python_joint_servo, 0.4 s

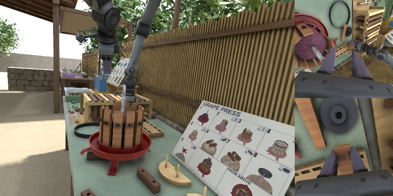R joints 19 45 -98 57 -13 -9 -92, 178 -415 79, 0 3 -100, 17 -98 -3, 33. L joints 44 40 -93 111 -31 -18 -47, 290 -13 385, 0 -64 -76, 0 -76 64, 40. Torso joints 787. Base. Camera 228 695 396, -15 -97 -18, -99 14 9
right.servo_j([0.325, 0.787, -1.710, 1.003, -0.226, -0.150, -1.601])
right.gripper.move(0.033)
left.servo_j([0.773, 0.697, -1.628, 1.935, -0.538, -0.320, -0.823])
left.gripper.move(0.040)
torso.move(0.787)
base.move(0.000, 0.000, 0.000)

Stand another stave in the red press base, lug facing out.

right.servo_j([0.304, 0.907, -1.497, 1.260, -0.374, -0.068, -1.160])
right.gripper.move(0.023)
left.servo_j([0.757, 0.661, -1.634, 1.893, -0.521, -0.326, -0.839])
